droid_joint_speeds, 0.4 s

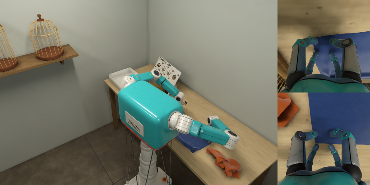R joints 48 51 -71 97 64 -73 18, 423 -266 23, 1 -1 -100, 78 62 0, 42, tips 0 -28 123, 28 0 123, 0 28 123, -28 0 123. L joints 77 25 -102 77 -95 58 18, 455 96 22, 0 1 -100, 61 -79 0, 42, tips 0 28 123, 28 0 123, 0 -27 123, -28 0 123. Torso joints 532. Base. Camera -733 -811 1353, 51 63 -59, 77 -64 -2

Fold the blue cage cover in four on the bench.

[-0.03, -0.04, -0.02, -0.08, -0.03, 0.05, -0.03, 0.67, 0.000, 0.000, 0.000, 0.000, 0.000, 0.000, 0.000, 0.000, 0.000, 0.000, 0.000, 0.000, -0.05, -0.04, -0.01, -0.07, -0.02, -0.03, -0.02, 0.67, 0.000, 0.000, 0.000, 0.000, 0.000, 0.000, 0.000, 0.000, 0.000, 0.000, 0.000, 0.000, 0.000, 0.000, 0.000, 0.000]
